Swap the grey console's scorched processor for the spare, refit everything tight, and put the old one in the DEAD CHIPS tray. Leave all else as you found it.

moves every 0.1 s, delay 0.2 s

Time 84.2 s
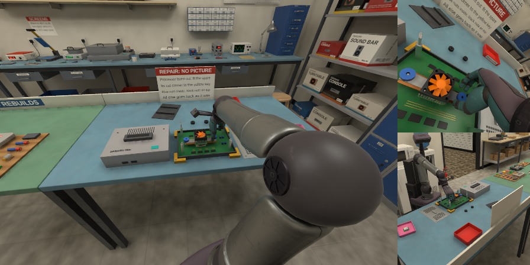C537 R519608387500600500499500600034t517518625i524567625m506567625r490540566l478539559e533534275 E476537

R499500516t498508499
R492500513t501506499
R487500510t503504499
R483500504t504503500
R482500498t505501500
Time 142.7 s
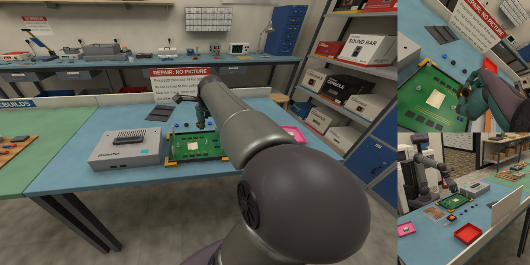C537 R501591382500600500487500599012t518528607i517565608m506545563r490542556l478542551e523533268 E476537

B510432500
B510434500
B509438500
B508446500
B507455500
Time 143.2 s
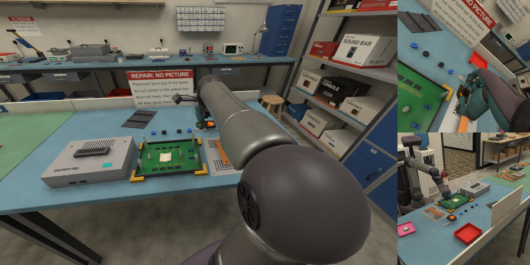C537 R501591382500600500487500599012t518528607i517565608m506545563r490542556l478542551e525533269 E476537

B505466500
B503478500
B501490500
hold
hold
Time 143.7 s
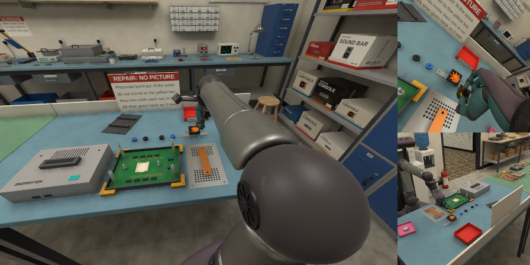C537 R500591382500600500487500599012t518528607i517565608m506545563r490542556l478542551e522533268 E476537

hold
hold
hold
R499503516
R496507533
R494512554500501500500
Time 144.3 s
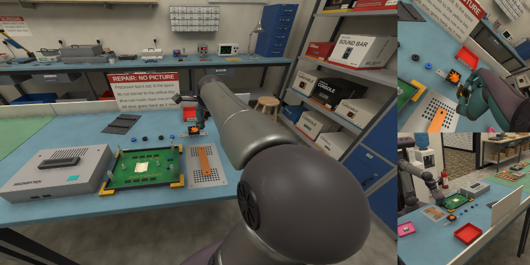C537 R501591382500600500487500599012t518528607i517565608m506545563r490542556l478542551e523533269 E476537

R492516567
R492518575
R491519579500501500500
R491518579
R491518579501502500500
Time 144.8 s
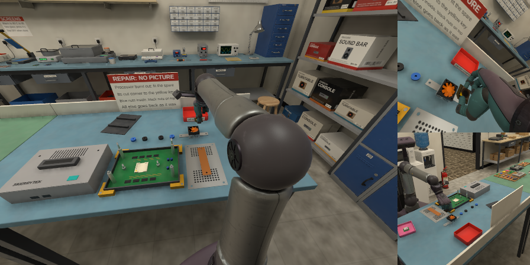C537 R498596404500600499488501599012t518528607i517565608m506545563r490542556l478542551e523537294 E476537

R492518579
R492518578
R492517573501501501500
R493515564
R495510544501501500500
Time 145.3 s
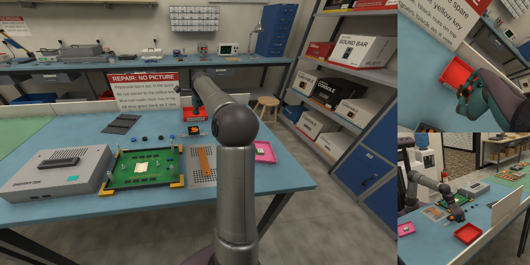C537 R494604438500600499489501599012t518528607i517565608m506545563r490542556l478542551e518552324 E476537

hold
hold
hold
hold
hold
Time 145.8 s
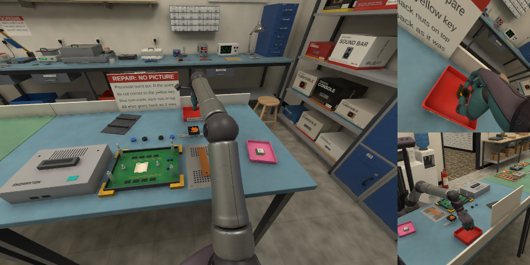C537 R492607449500600500490500600012t518528607i517565608m506545563r490542556l478542551e516563335 E476537

hold
hold
R500499499
R499498499
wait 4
R501509499
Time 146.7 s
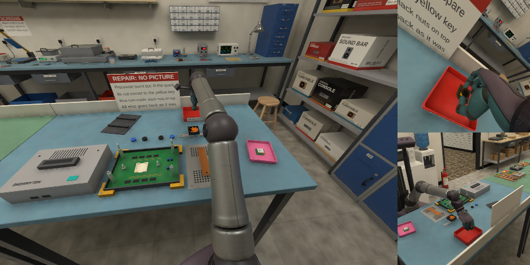C537 R492606449500600500490500600012t518528607i517565608m506545563r490542556l478542551e516563335 E476537

R501519499
R501526499
R500527499
R500525499
R500521498
R500515498
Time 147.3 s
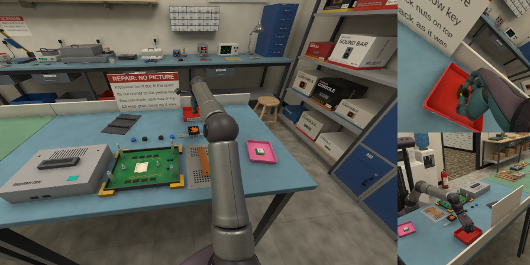C537 R492614449500600500490500600012t518528607i517565608m506545563r490542556l478542551e516563335 E476537

hold
hold
hold
hold
Rt500502499i501496498
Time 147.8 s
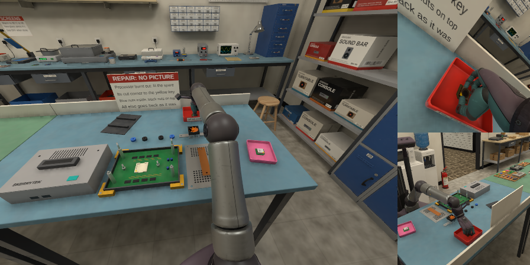C537 R492619449500600500490500600012t518528607i517565608m506545563r490542556l478542551e516563335 E476537

R501498500t501500500i500499500
Rt500498500i500502500
Rt499495500i499504500
R500498499
R500497499t499498500i499503500m500500501r500500501l500500501
R500488499i500502500m500499505r500499504l500498504
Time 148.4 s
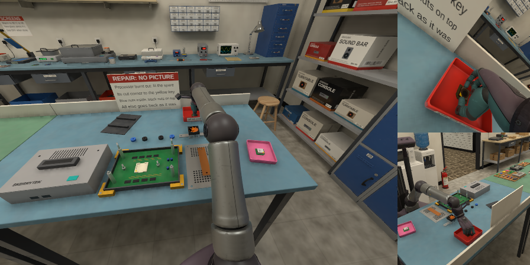C537 R492619449500600500490500600018t517524607i517568608m506545563r490542556l478542551e516563335 E476537

R500477499m500498507l500499503
R500469499m500498508r500499507l501498505
R500467498m500500506l500500503
R500475498m500500504r500500504l500500503
Rm500500503r500500502l500500502
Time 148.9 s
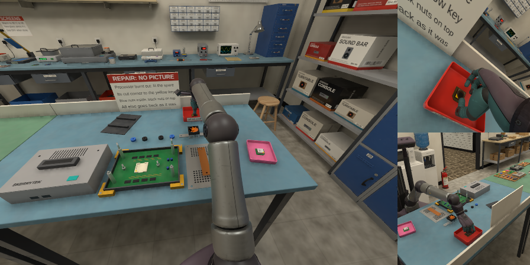C537 R492611449500600500490500600018t517524607i517570608m506543571r490540563l479540556e516563335 E476537

R501494499r500500502
Rm500500501
Rl500500501
hold
B500501500
Rl501499501 B498507500
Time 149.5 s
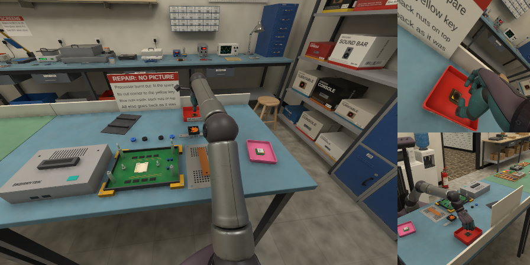C537 R492607449500600500490500600018t517524607i517570608m506543574r490540566l478540559e516563335 E476537

R500499499 B496518500
B493532500
B490545500
B488555500
B486561500
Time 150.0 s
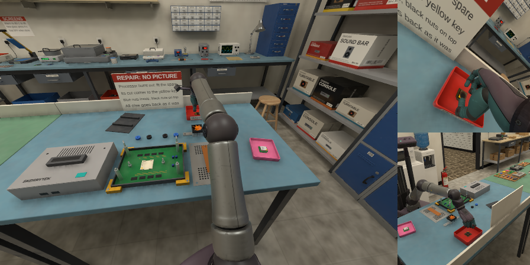C537 R491608449500600500490500600018t517524607i517570608m506543574r490540566l479539560e515563334 E476537

B486564500
B486565500
B486563500
B487557500
B489549500
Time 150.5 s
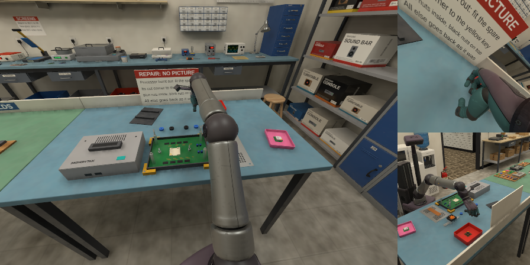C537 R492607449500600500490500600018t517524607i517570608m506543574r490540566l479539560e516563335 E476537

B492538500
B494526500
B497512500
hold
hold
